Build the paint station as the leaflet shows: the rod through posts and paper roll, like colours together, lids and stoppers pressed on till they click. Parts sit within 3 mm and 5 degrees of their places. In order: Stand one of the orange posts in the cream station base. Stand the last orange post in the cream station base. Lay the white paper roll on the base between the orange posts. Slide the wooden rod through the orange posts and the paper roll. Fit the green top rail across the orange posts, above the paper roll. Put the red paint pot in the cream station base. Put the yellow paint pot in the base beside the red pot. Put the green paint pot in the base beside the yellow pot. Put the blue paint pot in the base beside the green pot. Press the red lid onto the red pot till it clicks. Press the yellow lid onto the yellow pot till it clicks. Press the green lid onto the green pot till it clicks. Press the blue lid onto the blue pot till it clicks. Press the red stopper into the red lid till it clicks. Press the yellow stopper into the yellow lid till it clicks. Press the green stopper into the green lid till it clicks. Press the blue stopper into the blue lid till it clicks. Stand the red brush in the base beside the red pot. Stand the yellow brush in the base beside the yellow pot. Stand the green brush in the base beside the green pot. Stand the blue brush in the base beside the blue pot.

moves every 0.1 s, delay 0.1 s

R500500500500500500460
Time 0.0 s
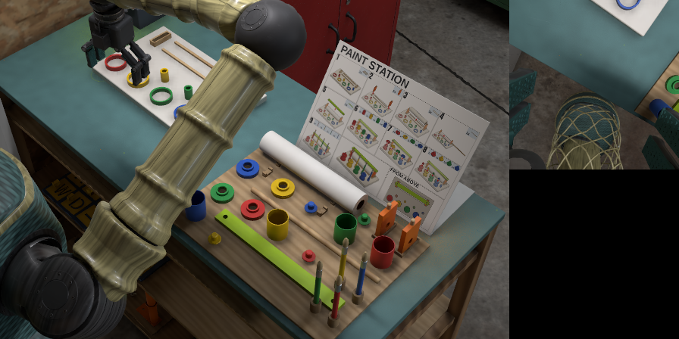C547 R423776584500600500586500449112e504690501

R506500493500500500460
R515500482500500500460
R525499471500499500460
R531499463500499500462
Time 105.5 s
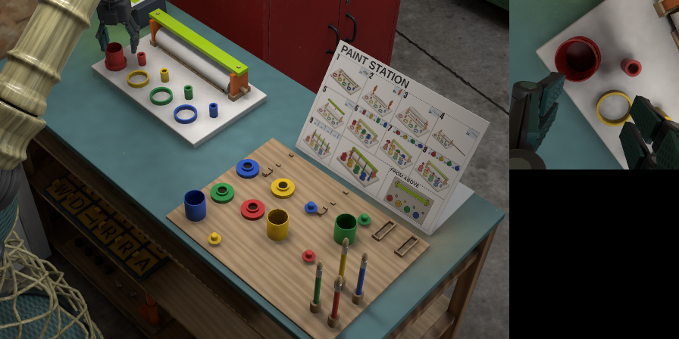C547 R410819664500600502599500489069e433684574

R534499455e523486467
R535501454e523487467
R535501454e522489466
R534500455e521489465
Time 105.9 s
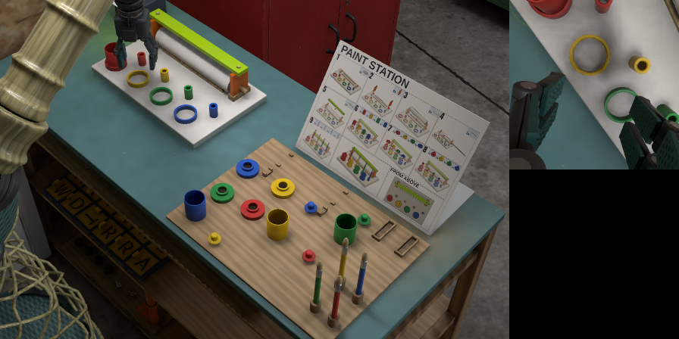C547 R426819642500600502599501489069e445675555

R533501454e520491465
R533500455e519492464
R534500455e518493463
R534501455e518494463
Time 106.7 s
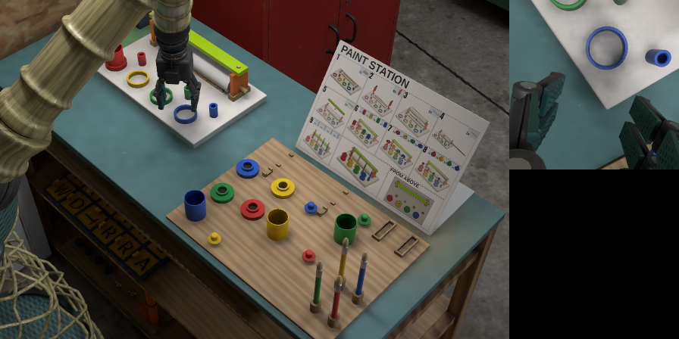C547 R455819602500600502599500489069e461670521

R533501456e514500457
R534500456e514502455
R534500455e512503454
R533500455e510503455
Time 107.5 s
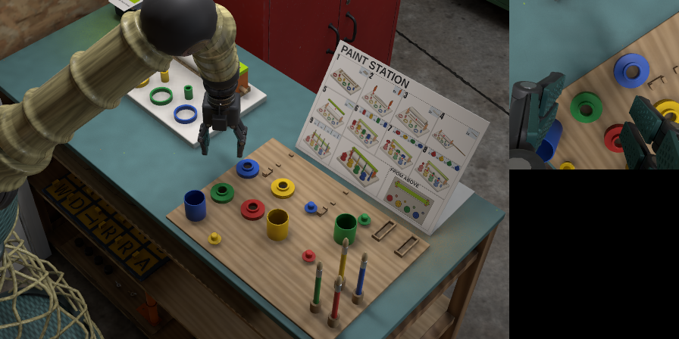C547 R482820565500600502599500490069e470673486

R534500456e502509455
R533500456e501510456
R534500455e500511457
R535501455e498511458
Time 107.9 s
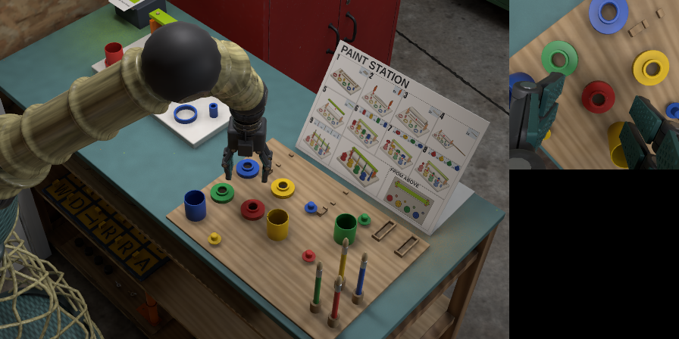C547 R496821546500600502599500490069e471677465

R532503457e498513463
R526508468e501512476
R517513479e504510490
R509510490e504506499
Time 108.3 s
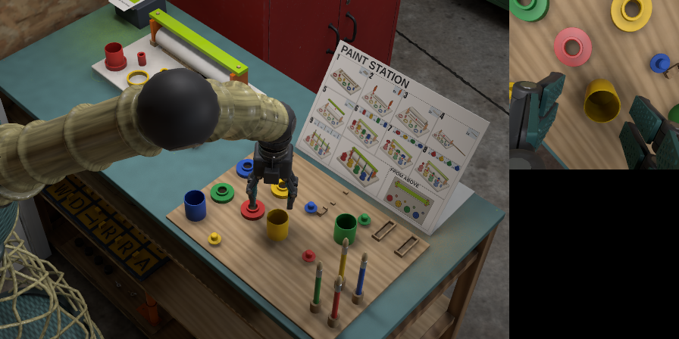C547 R510824527500600502599500489069e472684447

R503503497
hold
hold
hold
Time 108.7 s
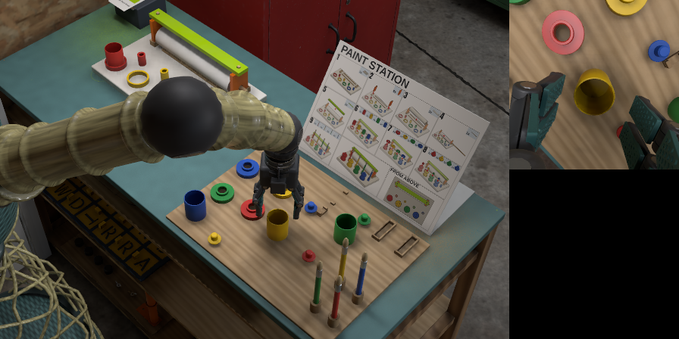C547 R512825525500600501599500489069e472685447

hold
R499499502
hold
hold
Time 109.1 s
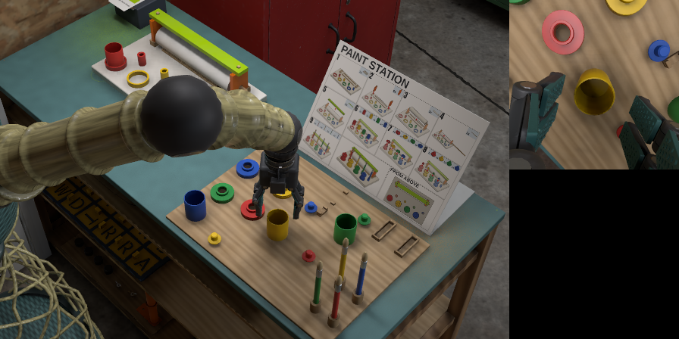C547 R512825526500600501599500489069e472684448

R500500501
hold
hold
R499509500
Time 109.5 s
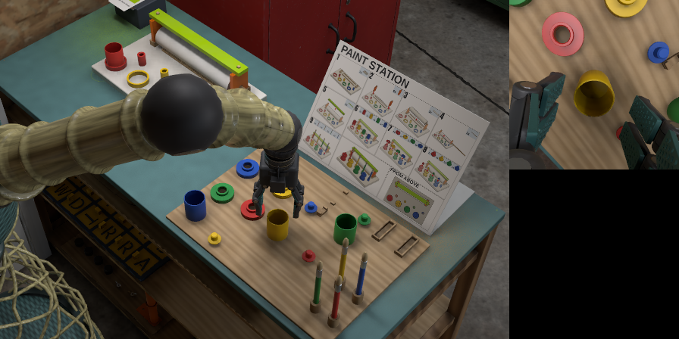C547 R512825526500600501599500489069e472684448

R500519500
R500524499
R500523499e510511508
R500516499e507509505
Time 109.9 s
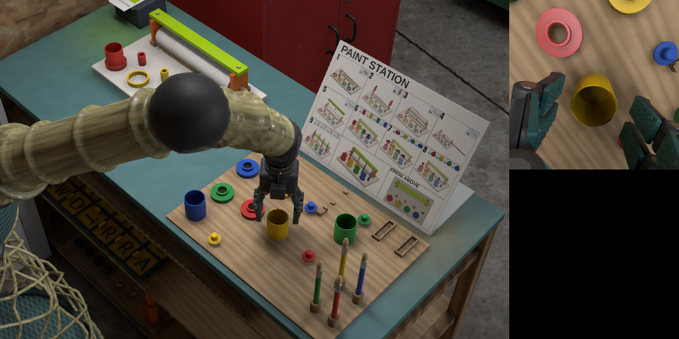C547 R512833526500600501599500489069e476688452

R500510500e505507504
hold
R499501501
hold
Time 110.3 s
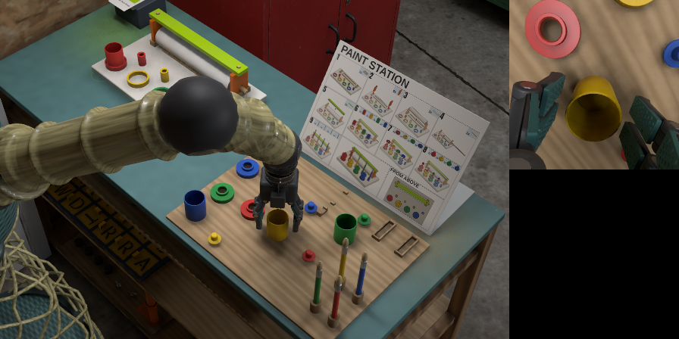C547 R512837526500600501599500489069e477690453

R499499500500500500460
R500499501500500500460
R500500501500500500460
R499500500499500500460
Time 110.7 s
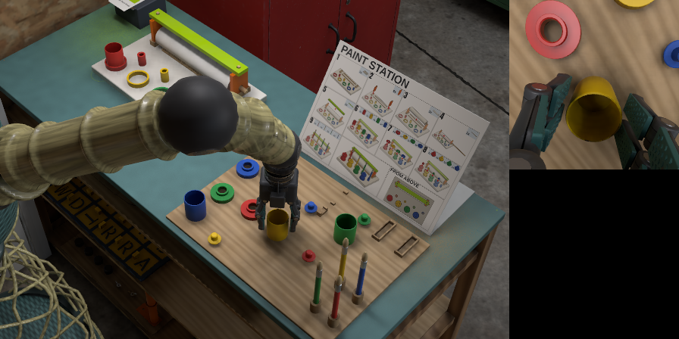C547 R512837526500600501599500489047e477690453

R499500499500500500490
R499500499500500500490
R500500500500500500490
hold
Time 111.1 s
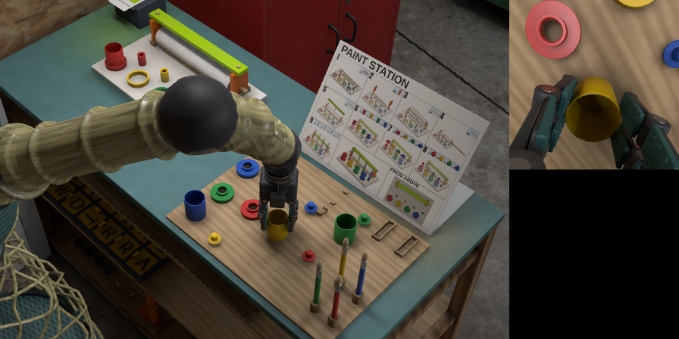C547 R512837526500600501599500489047e477690453

hold
hold
hold
hold
R497486504
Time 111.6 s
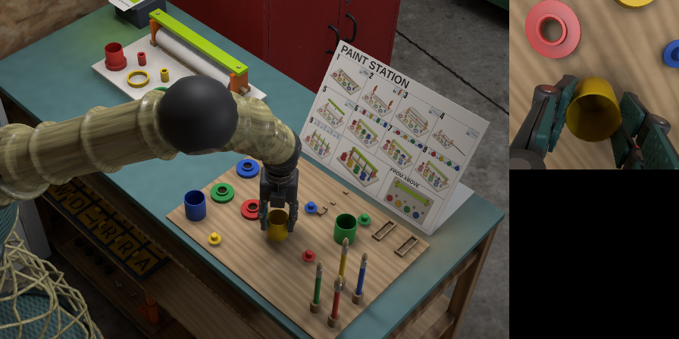C547 R512837526500600501599500489047e477690453

R493473510
R483468523e489481506
R474473533e492482518
R471482541e496482532
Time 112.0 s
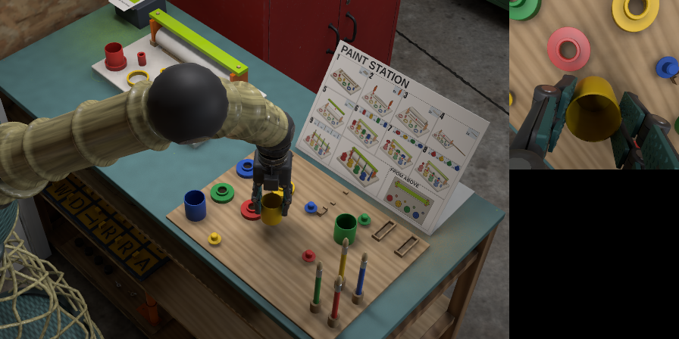C547 R507827532501600501599499489047e474684454

R468491544e499486539
R467496545e499489543
R467498545e499492544
R467498546e498493545
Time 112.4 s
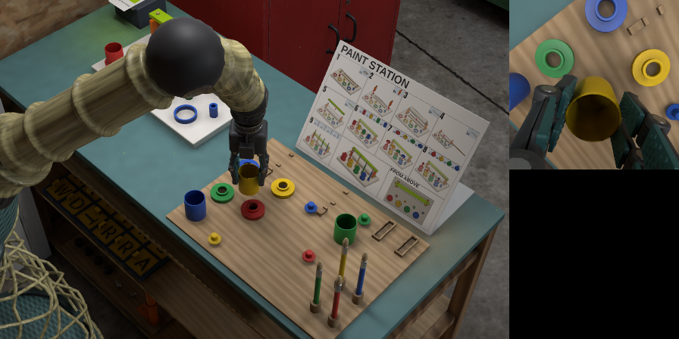C547 R494823551501600500599499489047e472677471

R467499546e497494546
R467499547e495495547
R466499546e494496546
R467499546e492497545
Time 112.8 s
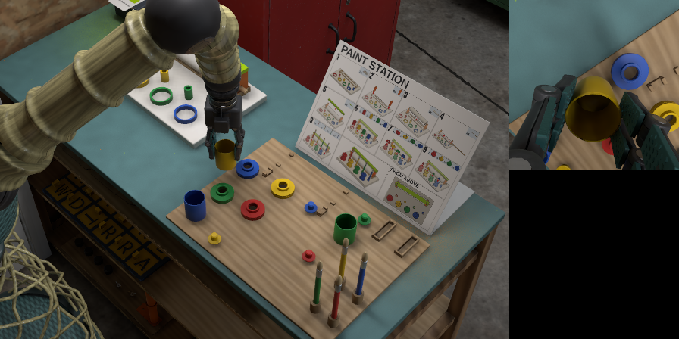C547 R478823573501600500599499489047e470673497

R467499546e490498545
R468499546e489499544
R467499545e488500543
R467499545e488502542
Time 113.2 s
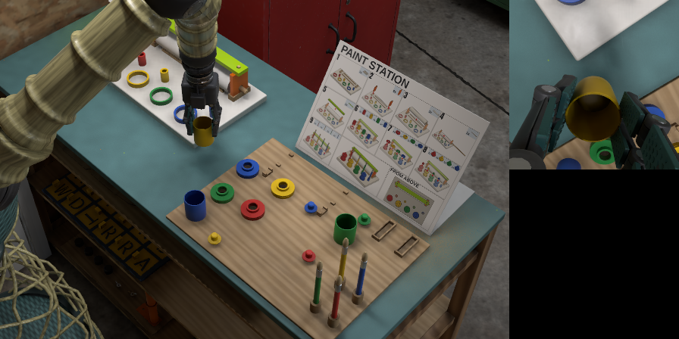C547 R466822591501600500599499489047e466672512

R467499545e487503541
R468499546e485504540
R468499546e484505539
R467499545e484506538
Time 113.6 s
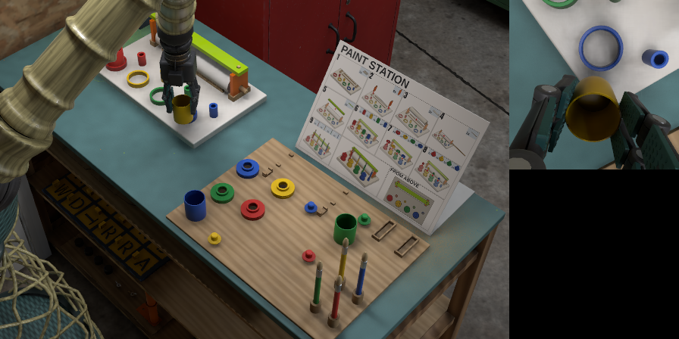C547 R452822610500600500599500489047e460673530

R468498545
R468499545
R468499545
R468499545e483511534
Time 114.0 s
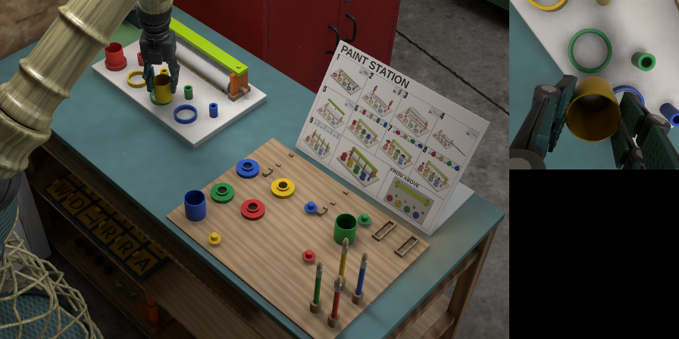C547 R438822630500600500599500489047e452676547

R468500545e484513533
R467501545e481514534
R468502543
R476508533
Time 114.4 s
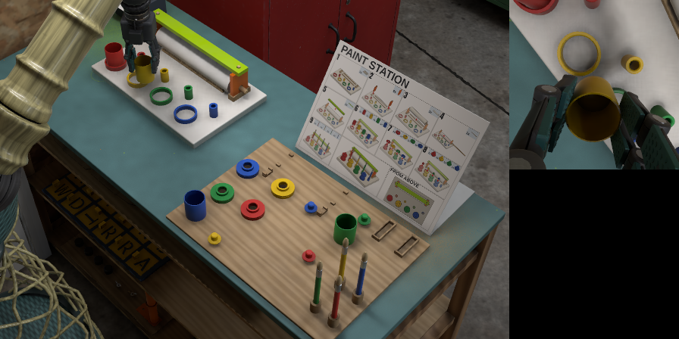C547 R424822650500600500599500489047e444681562

R485513522
R492511511
hold
hold
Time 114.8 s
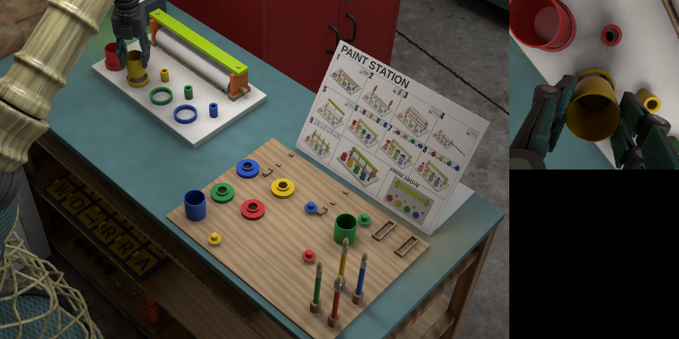C547 R418826658500600501599500489047e438686572

hold
hold
hold
R501500499
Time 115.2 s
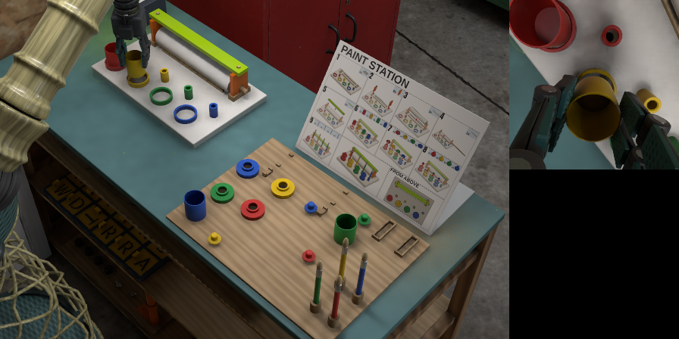C547 R418826658500600501599500489047e438686572

R502500498
hold
hold
hold
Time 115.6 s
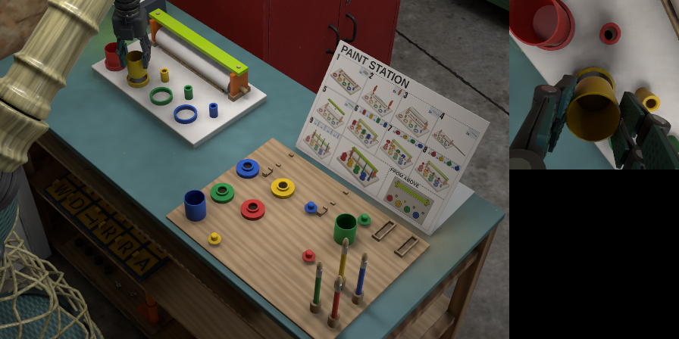C547 R419826657500600501599500489047e439686572

R500505501
R500511501
R500512500
R500509500
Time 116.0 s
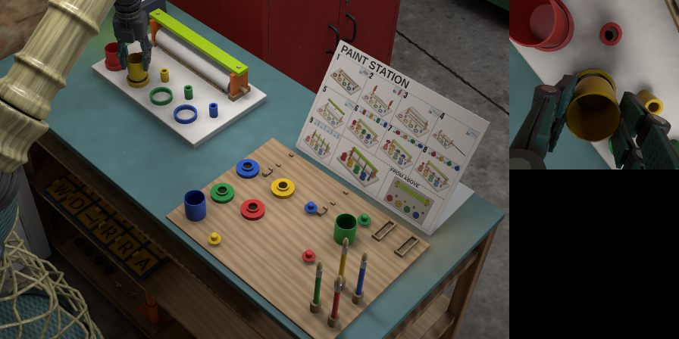C547 R419829658500600501599500489047e438687573

R499509500
R499511500
hold
R500502500
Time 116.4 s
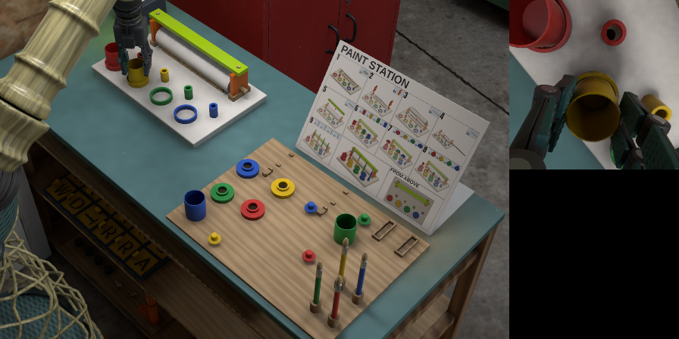C547 R419833658500600501599500489047e438690575

hold
hold
R499501500499500501523
Re505504499
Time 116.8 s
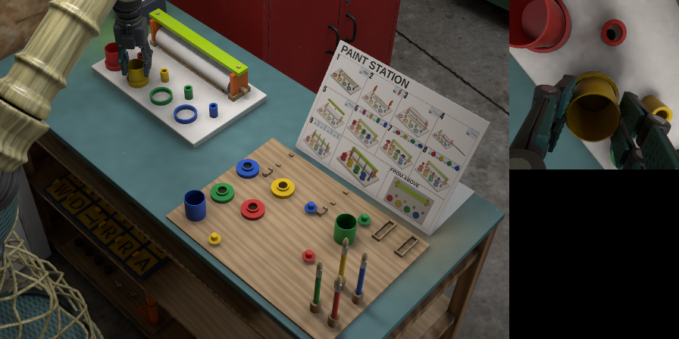C547 R419833658500600501599500489047e438690575

R500501500500500500500
hold
R500499500
hold
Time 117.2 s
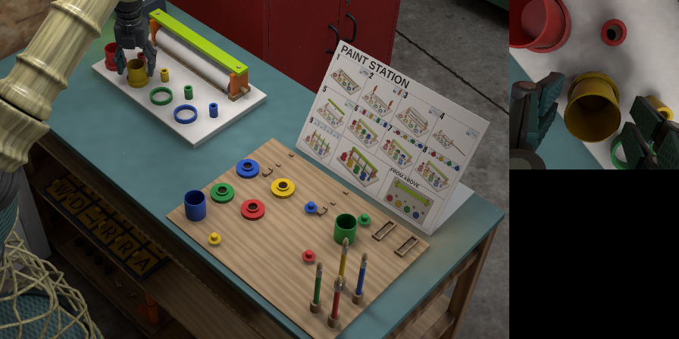C547 R419833658500600500599500489070e439691575

hold
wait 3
R499500500
R498500500
hold
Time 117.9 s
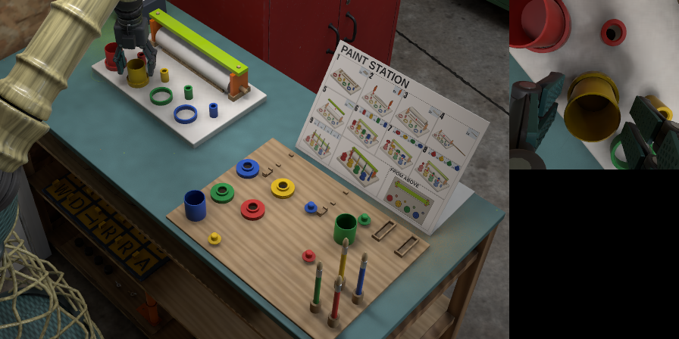C547 R419833658500600500599500489070e439691575

hold
hold
R501485499
R504472495
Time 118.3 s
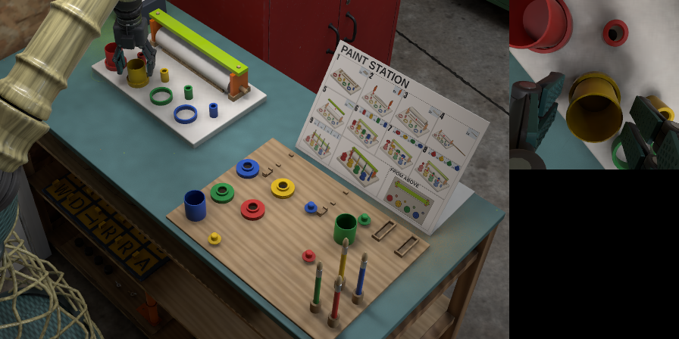C547 R418833658500600500599500489070e439691575

R514466485e511479474
R525471474e519480466
R534480466e523483463
R537490462e523487463
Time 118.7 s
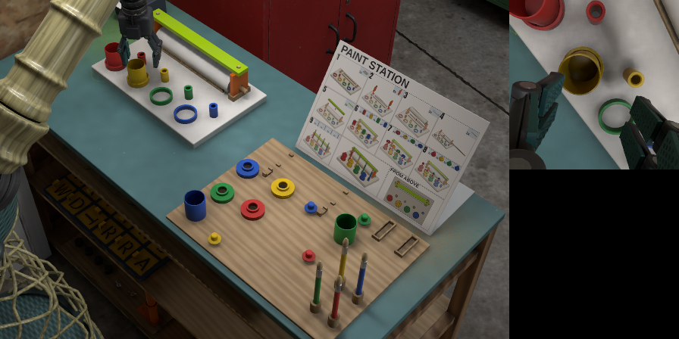C547 R428819648500600501599500489070e445680561

R537496462e523491465
R537499462e523494466
R538500462e522495466
R539500461e521496464
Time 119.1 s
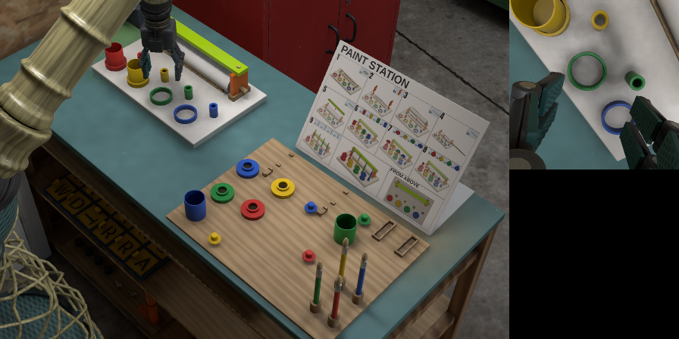C547 R442818633499600501599501489070e453678549

R538500461e520497464
R537501461e519498464
R537501462e518499464
R538500462e517500463
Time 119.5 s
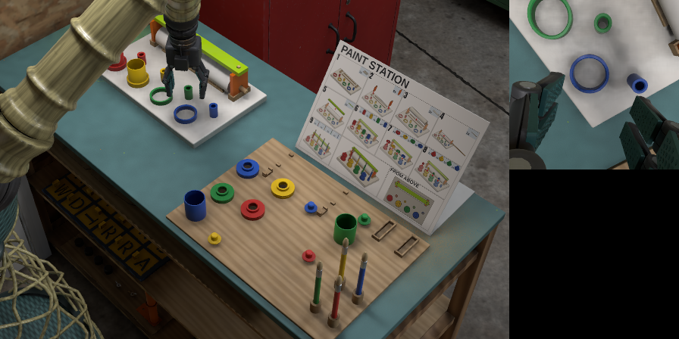C547 R460819614499600501599501489070e464676529

R538500462e516501462
R537501461e515503462
R537501462e514504461
R538500462e513504461
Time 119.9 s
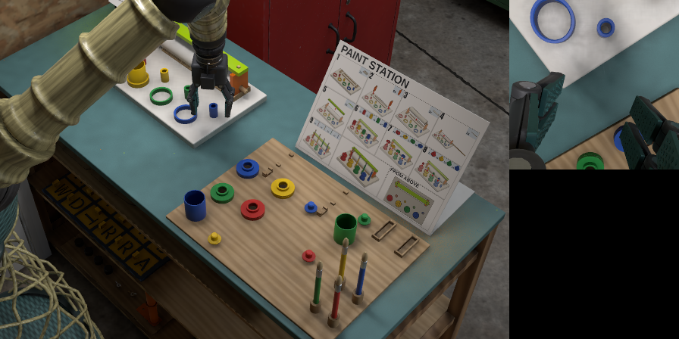C547 R474819599499600501599501489070e469677516

R538500462e512505462
R537501462e511506462
R537501462e510507462
R538500462e508507462
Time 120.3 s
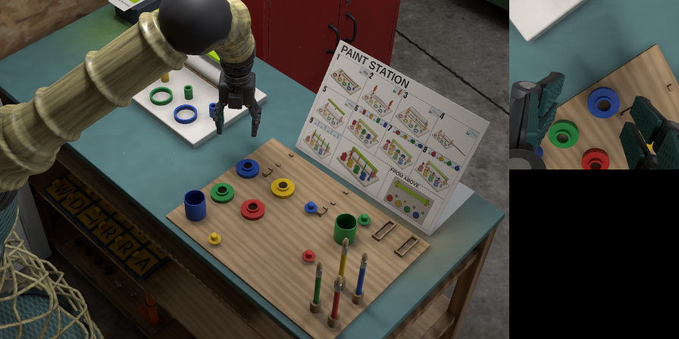C547 R491820583499600501599501489070e475679498

R538500462e507508462
R537500462e506510463
R537501462e505510464
R538500463e505511465
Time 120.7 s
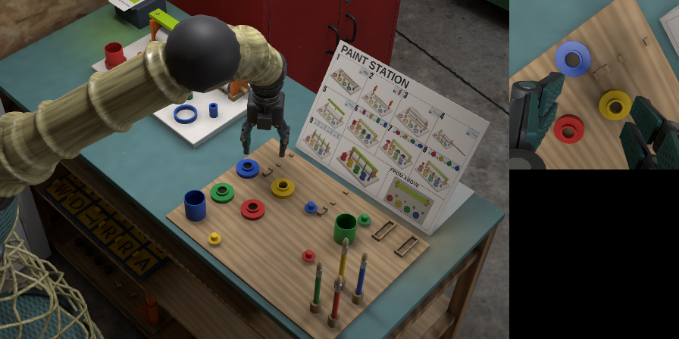C547 R509820564499600501599501489070e478685477

R537500463e504512466
R537501462e503512468
R537501462e502513469
R538500462e501513470
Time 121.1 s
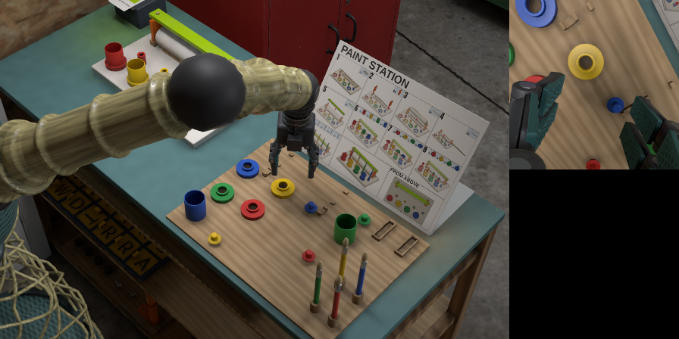C547 R523820549499600501599501489070e480689465

R538500463e501514472
R537501462e501514474
R537502463e501514477
R535503465e502515480
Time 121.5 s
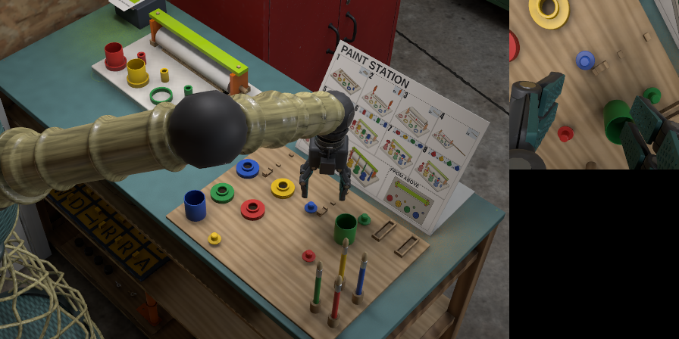C547 R540821532499600501599501489070e480696452

R527509473
R517514482
R508510492
hold
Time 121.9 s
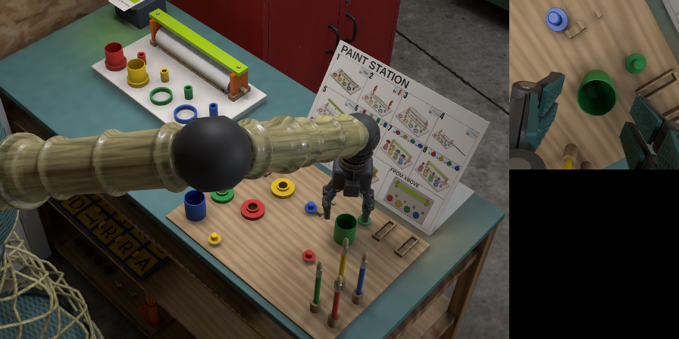C547 R550825521499600500599501489070e482702446

R499499501500500499500
R499499501
R500501501
R500509502
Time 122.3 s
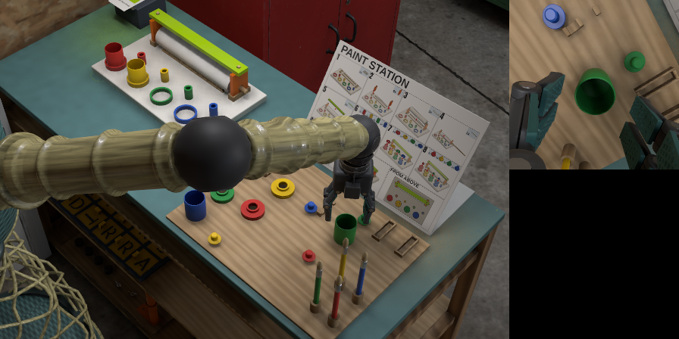C547 R550825521500600500599500489070e482702446

R499518501500500499500
R499523501
R500522500e506511504
R500517500
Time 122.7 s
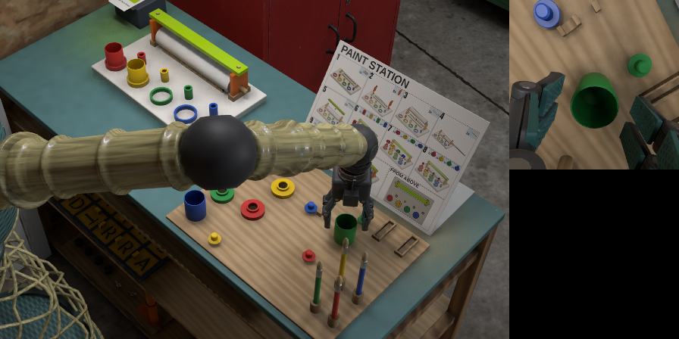C547 R550834522501600500599499489070e485706449

R499510500
R499504501
R499500501
hold
